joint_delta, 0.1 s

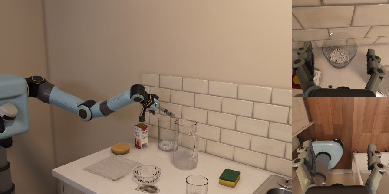R joints 29 0 87 0 -114 0, 515 -241 810, 0 0 -100, 0 -100 0, 104. L joints 69 18 51 -42 -93 57, 648 598 1107, 8 80 -60, 99 -10 -1, 104. Torso joints 429. Camera 1573 -613 1537, -64 74 -22, 76 65 -1

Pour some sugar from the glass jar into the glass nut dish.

R500499499499501500500 L486501500505509511500
